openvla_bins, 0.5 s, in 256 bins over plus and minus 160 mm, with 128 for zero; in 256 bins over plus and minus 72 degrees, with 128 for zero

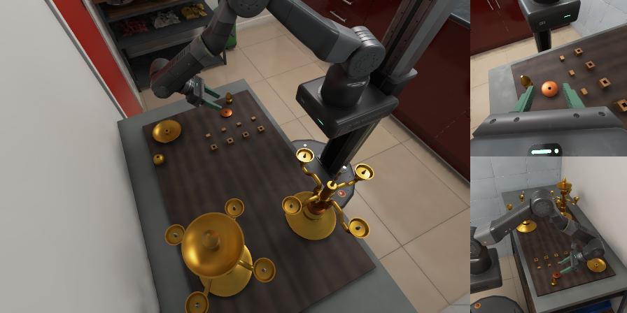R -69 -214 891, 77 28 58, 10 84 -54, 58. Base. Camera 1581, -4 -54 -84

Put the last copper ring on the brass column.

140 139 146 128 128 128 135 128 128 128
